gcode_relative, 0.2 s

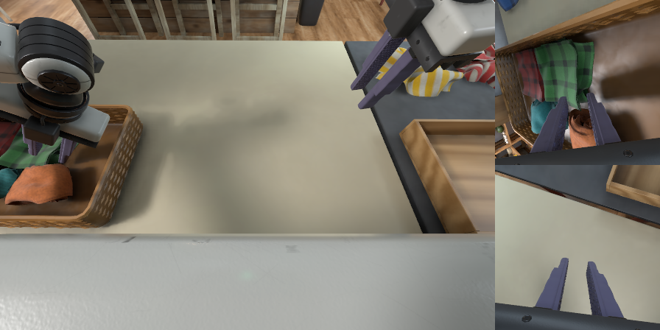R 426 -209 906, 21 0 -98, -96 -17 -21, 30. L 356 391 820, 0 68 -74, 0 -74 -68, 32. Base. Head 0 60. Camera 137 0 1146, 50 0 -87, 0 -100 0

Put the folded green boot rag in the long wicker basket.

T2 G91 G1 X0.0 Y0.9 Z-0.2
